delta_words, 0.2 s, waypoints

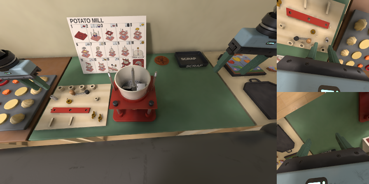R 326 228 248, 1 100 0, -99 1 11, 81. L -423 322 240, 1 100 -1, -100 1 -6, 34. Base. Head -4 56. Camera 451, 0 83 55, 100 0 0

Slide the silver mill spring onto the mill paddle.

R right 0 L left 19 down 38 away 1 tipaway 0 E500499
